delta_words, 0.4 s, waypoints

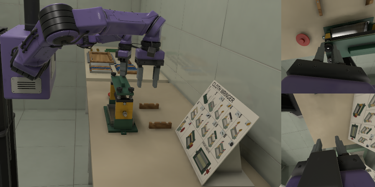R 48 303 1014, 0 100 0, 98 0 19, 46. L -57 397 1487, 0 100 0, -18 0 -98, 26. Base. Camera 605, 3 32 95, 100 -8 0

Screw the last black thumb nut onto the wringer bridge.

R right 0 tipaway 0 L down 2 cw 56 close 25 B500500500
